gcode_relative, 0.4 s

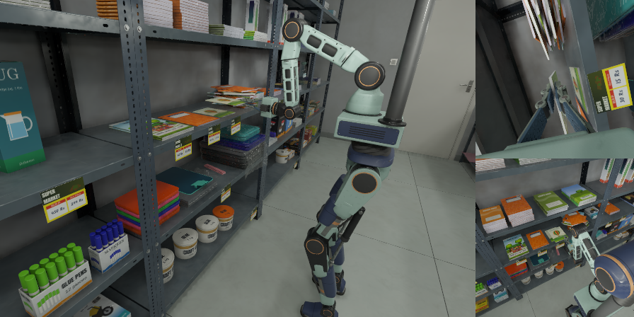R 609 -62 1016, 99 -13 2, 2 0 -100, 5. Base. Camera -38 1193 1263, 44 -82 -38, -87 -49 5

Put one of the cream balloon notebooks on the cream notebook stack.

G91 G1 X0.6 Y0.8 Z-58.6 A0.0 B0.2 C0.8 S24.0
